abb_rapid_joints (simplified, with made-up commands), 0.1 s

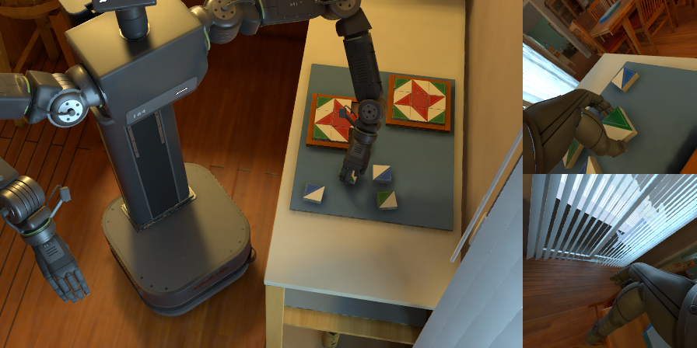R joints 16 127 -17 124 104 -39 29, 422 -380 386, 0 0 -100, 100 0 0, 81, tips 13 -10 103, 18 89 104, 3 90 105, -11 90 102, -24 88 86. L joints 69 78 -112 90 137 -30 -85, 408 383 36, 0 0 -100, -52 85 0, 46, tips 13 -9 105, 20 -67 105, 6 -68 105, -8 -33 51, -18 -33 45. Torso joints 743. Base. Camera 1101 -382 1677, -43 29 -85, 58 82 -1
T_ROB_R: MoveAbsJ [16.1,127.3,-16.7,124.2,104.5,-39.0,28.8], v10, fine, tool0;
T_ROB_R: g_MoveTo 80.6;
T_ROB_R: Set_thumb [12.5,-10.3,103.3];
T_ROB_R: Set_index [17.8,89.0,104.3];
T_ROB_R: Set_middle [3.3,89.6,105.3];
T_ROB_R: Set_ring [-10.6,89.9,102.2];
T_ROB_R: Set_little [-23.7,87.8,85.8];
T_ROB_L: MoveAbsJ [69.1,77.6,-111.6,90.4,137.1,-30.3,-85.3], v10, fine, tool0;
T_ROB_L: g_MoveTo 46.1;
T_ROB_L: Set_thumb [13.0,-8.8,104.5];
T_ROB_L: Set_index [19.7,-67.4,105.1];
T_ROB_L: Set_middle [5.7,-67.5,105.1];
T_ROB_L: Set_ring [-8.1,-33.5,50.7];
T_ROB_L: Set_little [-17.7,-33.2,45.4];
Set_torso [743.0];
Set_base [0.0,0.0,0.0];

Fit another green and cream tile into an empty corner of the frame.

T_ROB_R: MoveAbsJ [16.2,127.3,-16.8,124.3,104.5,-38.9,28.8], v10, fine, tool0;
T_ROB_L: MoveAbsJ [73.6,82.5,-112.5,96.4,129.5,-29.2,-73.9], v300, fine, tool0;
T_ROB_L: g_MoveTo 31.2;
T_ROB_L: Set_thumb [12.7,-17.4,103.8];
T_ROB_L: Set_index [19.2,-63.2,104.6];
T_ROB_L: Set_middle [5.7,-62.9,104.3];
T_ROB_L: Set_ring [-8.2,-33.6,49.3];
T_ROB_L: Set_little [-17.7,-33.2,44.1];
